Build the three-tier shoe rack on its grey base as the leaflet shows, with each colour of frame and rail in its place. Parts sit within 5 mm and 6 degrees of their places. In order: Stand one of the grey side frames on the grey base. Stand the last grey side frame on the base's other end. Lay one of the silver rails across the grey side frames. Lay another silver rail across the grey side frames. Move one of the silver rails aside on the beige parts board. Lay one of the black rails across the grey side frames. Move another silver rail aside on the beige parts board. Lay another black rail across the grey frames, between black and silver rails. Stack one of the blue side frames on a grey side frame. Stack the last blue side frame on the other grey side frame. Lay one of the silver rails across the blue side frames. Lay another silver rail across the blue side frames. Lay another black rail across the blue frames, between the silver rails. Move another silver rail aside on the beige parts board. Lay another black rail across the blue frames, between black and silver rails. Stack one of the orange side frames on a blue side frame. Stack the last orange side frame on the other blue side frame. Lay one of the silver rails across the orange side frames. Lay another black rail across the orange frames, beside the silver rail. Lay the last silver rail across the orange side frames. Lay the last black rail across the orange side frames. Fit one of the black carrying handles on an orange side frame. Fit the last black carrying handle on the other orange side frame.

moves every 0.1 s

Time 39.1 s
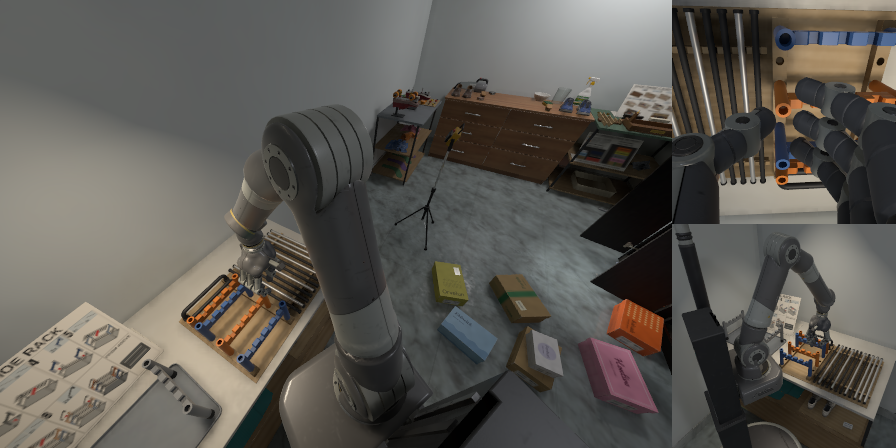C545 R437672350497600494449493414015t500480676i530518678m500518678r470518678e493534308 E468545

R501500501
hold
hold
hold
E506501
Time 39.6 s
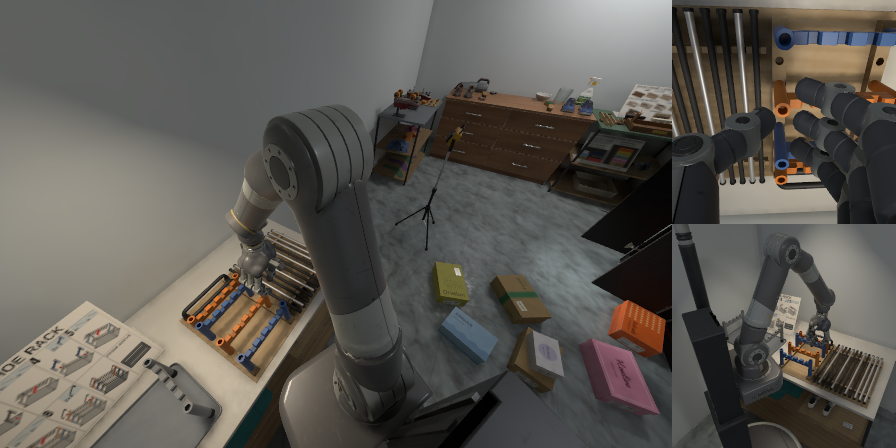C545 R437672350497600494449493414015t500480676i530518678m500518678r470518678e493534308 E468545

E526506
E557512
E591518
E618524
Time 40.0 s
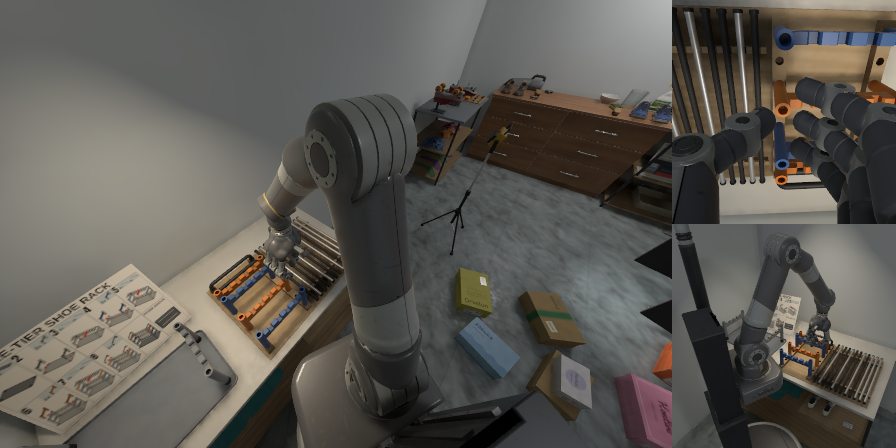C548 R462671360495600494433493426015t500480676i530518678m500518678r470518678e508533308 E479548

E633527
E634527
E621524
E596519
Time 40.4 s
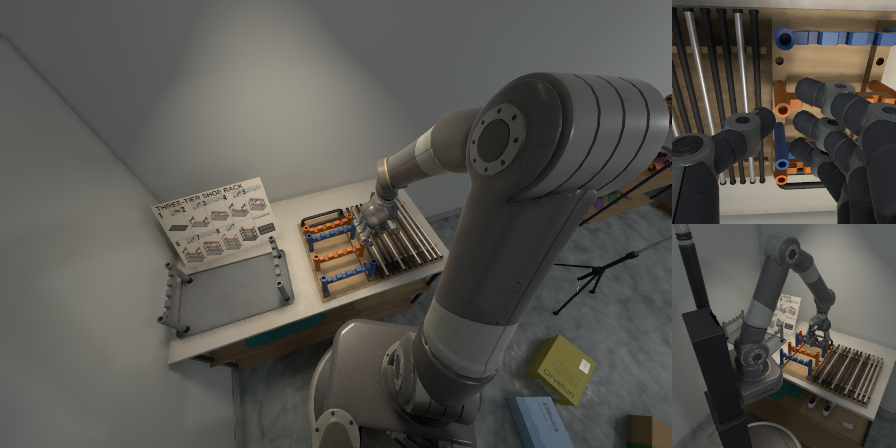C554 R538669360493600498404493474015t500480676i530518678m500518678r470518678e549530291 E512554

E561512
hold
hold
hold
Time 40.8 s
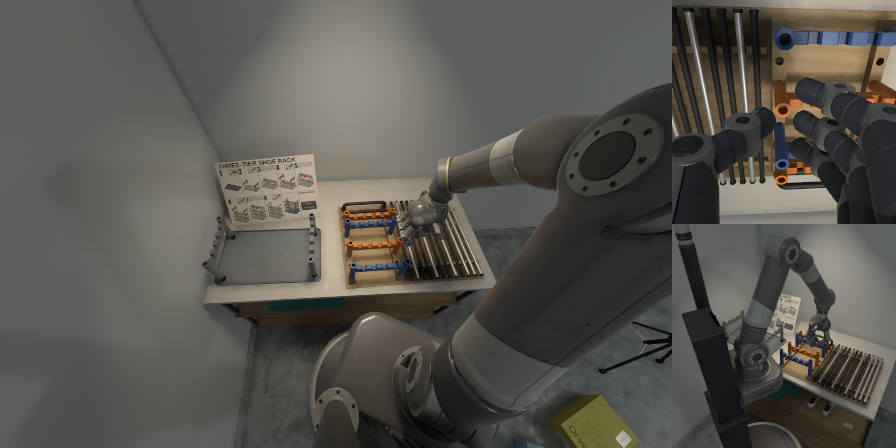C557 R564668350493600499400493495015t500480676i530518678m500518678r470518678e560530280 E524556

hold
hold
hold
R511505505500500501500
R524512510500500502500
